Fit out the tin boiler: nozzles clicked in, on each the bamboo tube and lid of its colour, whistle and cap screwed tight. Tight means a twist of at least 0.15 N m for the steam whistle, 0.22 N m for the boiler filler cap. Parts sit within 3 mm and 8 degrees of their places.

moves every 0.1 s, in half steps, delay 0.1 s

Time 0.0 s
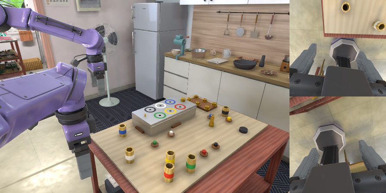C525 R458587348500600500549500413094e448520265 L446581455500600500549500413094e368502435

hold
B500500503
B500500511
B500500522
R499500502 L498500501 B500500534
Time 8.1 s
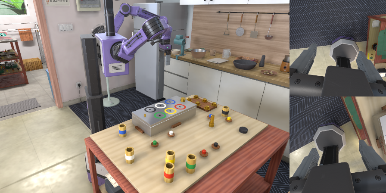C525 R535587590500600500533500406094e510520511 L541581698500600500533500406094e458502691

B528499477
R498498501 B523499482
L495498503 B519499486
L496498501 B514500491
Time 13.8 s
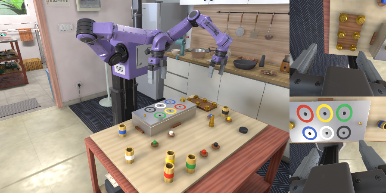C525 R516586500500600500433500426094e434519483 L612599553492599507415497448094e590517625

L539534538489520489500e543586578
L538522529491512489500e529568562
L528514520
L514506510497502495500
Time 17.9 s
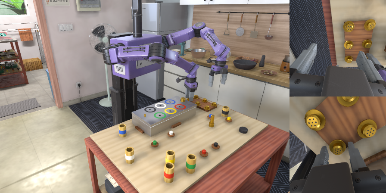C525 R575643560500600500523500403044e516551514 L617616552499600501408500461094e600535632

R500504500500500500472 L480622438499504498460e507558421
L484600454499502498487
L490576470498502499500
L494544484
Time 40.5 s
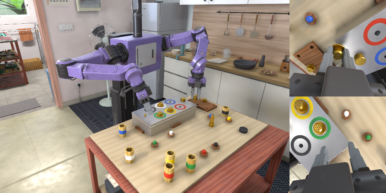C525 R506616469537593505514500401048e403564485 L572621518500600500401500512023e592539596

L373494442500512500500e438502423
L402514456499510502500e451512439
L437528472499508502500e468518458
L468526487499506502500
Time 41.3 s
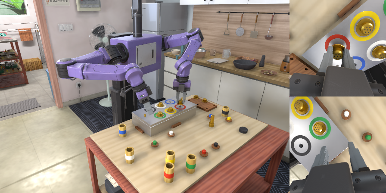C525 R506616469537593505514500401048e403564485 L551623508500600500402500520023e580541582

hold
L502510501
L501520502
L501532502
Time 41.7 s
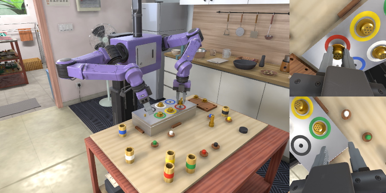C525 R506616469537593505514500401048e403564485 L551624508500600500402500520023e580541582

L499538502
L500544500
L500550500
L499546502e500528492
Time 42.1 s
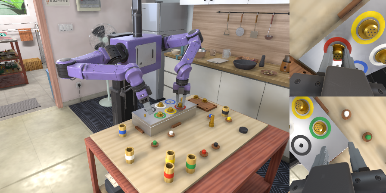C525 R505616470537593505514500401048e403564485 L551628508500600500402500520023e580543581

L500542500
L499520502
L499508502
L499504502
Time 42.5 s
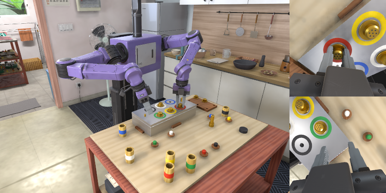C525 R505616470537593505514499401048e403564485 L551629508500600499402501520023e580544580

hold
hold
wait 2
R507492506 L499502502502500501524
R517486515
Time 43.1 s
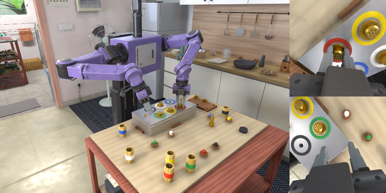C525 R506616469537593505514500401048e403564485 L551629508500600499402501520023e580543581

R542482536 L500496500
R567484560 L502488501
R589490583499500502500 L502480501
R603498595 L505474505
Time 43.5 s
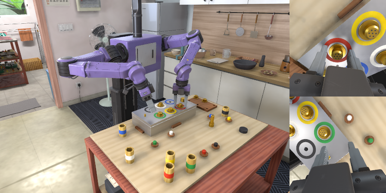C525 R510614474537593505514500401048e407560482 L550629508500600500402500520047e580543581

R611506601499500504500 L519464528498494501500e524476534
R614512606 L538456558496488501500e545462564
R615516608501502504500e668418476 L558458591494480500500e563454596
R617518611e673432490 L573464611491474502500e567452620
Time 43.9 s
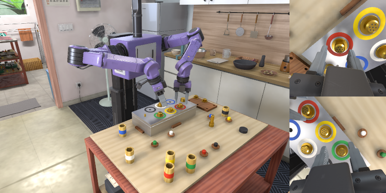C525 R527614488535594504513499401048e426544474 L553624511500600499402500517047e583539585

R617518611501502502500e677448505 L580474624491468502500e566458636
R617520611501500502500e675460519 L583482627491466502500e559468647
R615522608501500502500e671472533 L585486629492464500500e549478654
R615522608501500502500e666484546 L584490631492464500500e539488660
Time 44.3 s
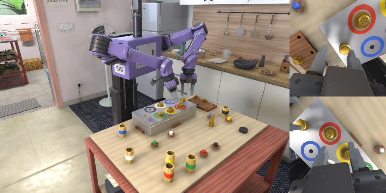C525 R544617504533594503512499401048e453534474 L565619529500600494400500502047e593533604

R615524608499502502500e659494556 L586492634490464499500e529498666
R615524608499502502500e652506565 L584494633490464499500e519512671
R615526608499502502500e644516573 L584496633490464497500e507526676
R616528607501502502500e635526581 L584498631490464497500e494544679
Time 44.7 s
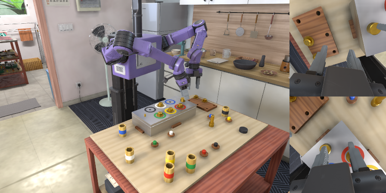C525 R562620520531595503512500401048e479532482 L578617549502599488401500483047e599531630

R616528607501502502500e626536586 L586500632490464497500e479564681
R614530604e617546594 L586502632492464498500e465588679
R614534604499500502500e609556601 L586504632493464496500
R611540603499500502500e599566606 L585508629493464496500
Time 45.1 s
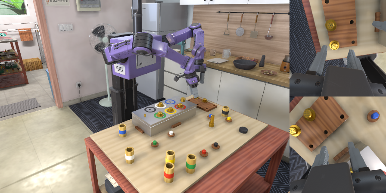C525 R580625536529596503511500401048e499537495 L592617569506598483406500465047e597540659

R604546597499502502500e588574609 L580512624491464495500
R591550585499502502500e573578605 L573518613493464496500
R568548562499502502500 L559524589493468494500
R543542539 L541526563497474495500
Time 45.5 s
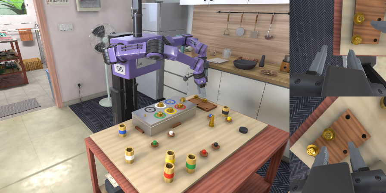C525 R596631552527596502510500401048e514547511 L604618588511597479415499448047e585563682

R522528517 L523520535
R509516505
L504506507501496498500
L501502502
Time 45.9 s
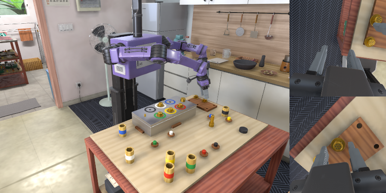C525 R601637557526597502510500400048e518554519 L610621596515597479421500439047e578575687

hold
hold
R500512500
R498524499
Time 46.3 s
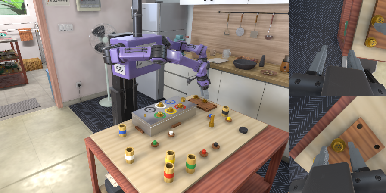C525 R602637557526596502510500400048e518554519 L610621596516597479421500438047e577575688

R498534499
R498532499
R500524500
R500514500502500501500
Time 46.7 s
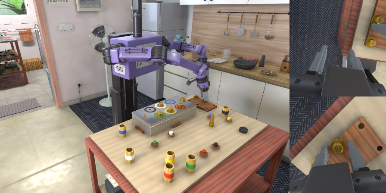C525 R601641557526596502510500400048e518556519 L610621596516597479421500438047e577575688

hold
hold
hold
R500500500500500500460
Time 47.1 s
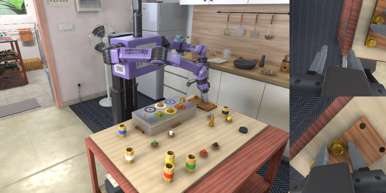C525 R602643557526597503510500400048e518557520 L610621596516597479421500438047e577575688

R500500500500500500460
R500500500500500500460
R500500500500500500490
R500500500500500500490
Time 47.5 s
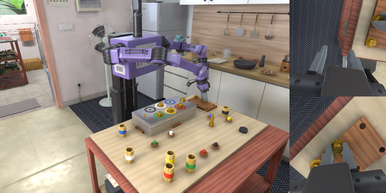C525 R602643557526597503510500400023e518557520 L610621596516597479421500438047e577575688

R500500500500500500490
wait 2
R498498499
R498488499
R496474499 L498498499
R480452490500502500500e487458473 L495488495
R456434480500504500500e475434454 L488480484502500501500
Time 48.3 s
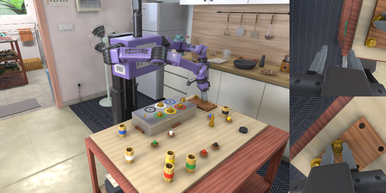C525 R601641557526597503510500400023e518556519 L610621596516597479421500438047e577575688

R426426461499508502500e455414430 L469490456503504503500
R400424450499512502500e437400418 L445510427509510507500
R382430440499514502500e423398417 L430538408516518511500
R372434436499516502500e412400420 L423560402521524514500e602324341
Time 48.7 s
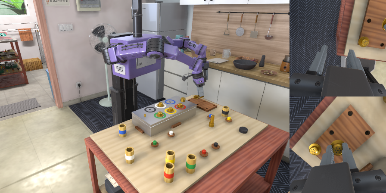C525 R591630551526596501506500400023e513545510 L605620589514597481420500441047e583567684

R367440434499516502500e402408425 L422578406525528515500e589356311
R365444434501516502500e395416430 L426584413527530516500e568408305
R363450433499516502500e385426435 L441578434523528515500e550454335
R361456433501516502500 L460562458517522513500
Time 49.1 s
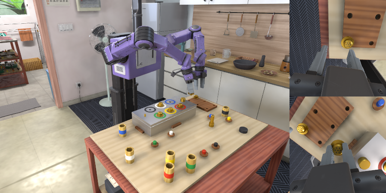C525 R571621541527596499497500400023e499530498 L594632575505600494412501452047e598543658

R361464433499516502500 L477540479510514509500
R360478435499514502500e371460448
R373502442499514502500e389478457 L495508496
R391526451501514502500e414496464
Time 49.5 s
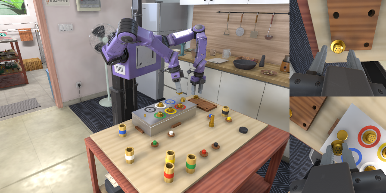C525 R550615530526596497489500401023e480520489 L590638572500600500409500459047e601541643

R427542465501514502500e453506477
R458542478499512502500e485510488
R482530491e502508494
R492516498e504504499
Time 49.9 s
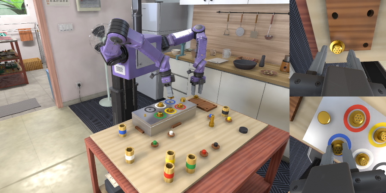C525 R538621525525597496483500402023e469520485 L590638571500600500408500460047e601541643

Re502500501
hold
hold
hold
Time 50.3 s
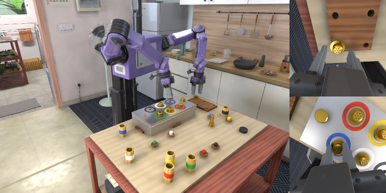C525 R538622525525597495482500402023e470521485 L590638571500600500408500460047e601541643

R500510500 L499512502
R500522500 L499524502
R500532500 L499532502
R501540498 L500532500
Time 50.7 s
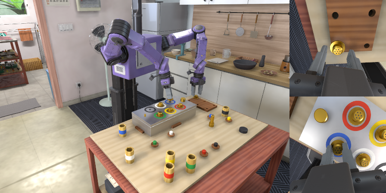C525 R538624525525597495482500402023e471521485 L590640572500600500409500460047e601541643

R501546498 L500524500
R500550500
R501546498
R501542498
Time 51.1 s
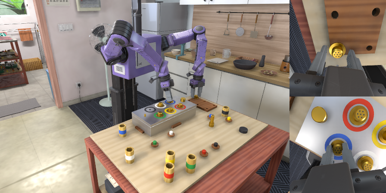C525 R538628525527596494482499402023e474522485 L589643572500600500408500460047e602543641

hold
L505502497500500500460
L505502497500500500460
L505502497500500500460
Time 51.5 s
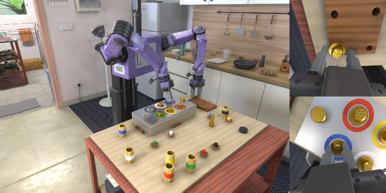C525 R538628525527596494482499402024e474523485 L589644572500600500408500460029e602543641

L503502497500500500490
R500534500 L505502497502500501490
R500522500 L505502497502500501490
R500508500e500508494
R500506500e500508494
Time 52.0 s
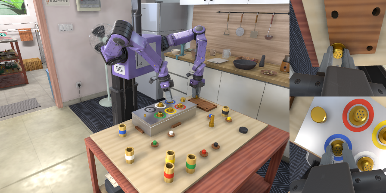C525 R538628525527596494482499402024e474523485 L590644572500600500408500460023e602543641

R500504500e500506494
hold
hold
hold
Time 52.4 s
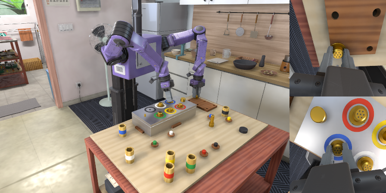C525 R538628525526596494482499402023e474523484 L590644572500600500409500460023e602543641

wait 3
R500502500502500501524 L501490498
R500500500 L499474496500502500500
R500496500 L482450483498506499500e494480500
R500488500 L461430467498512499500e492468485
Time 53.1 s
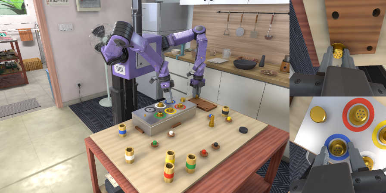C525 R538628525526597495482500402047e474523484 L590643572500600501408500460023e602542641

R498482499 L433424442498520499500e492460454
R495476495 L412428426500528500500e488456422
R484468469501500502500 L397438414500532500500e484458398
R468462437501500504511 L389448407500534500500e478462384
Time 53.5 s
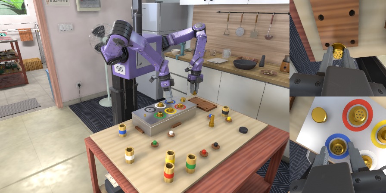C525 R538626525525597495481500402047e472522484 L582632565500600500405500468023e601536636

R445466406502500507500 L383454404500536500500e471468378
R426476386502500509500 L380460401499536502500e464476376
R413488379503500511500 L380464401499536502500e457484376
R403496378503500513500 L380466401499536502500e450490378
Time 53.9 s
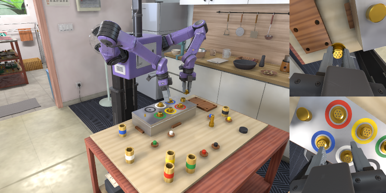C525 R531620513523597496481500402058e456523480 L565624550501600500401501486023e597531617

R397502383503500513500 L380470401499536502500e444496381
R390506387501498513500 L380470401499536502500e436502385
R383508391501498513500 L380474401499536502500e429510387
R377510398501500513500e349620523 L380476401500536500500e423516394
